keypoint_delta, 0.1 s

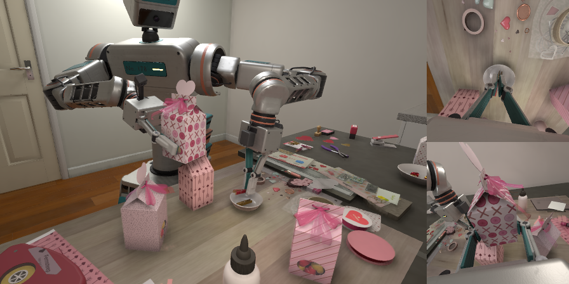R -65 191 532, 74 34 -57, -61 0 -79, 71. L 107 334 573, -12 99 -7, 53 0 -85, 4. Camera 1133, 1 33 94, 100 -3 0

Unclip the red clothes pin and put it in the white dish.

R500500500498499497503499504 L500516501498499503503499495
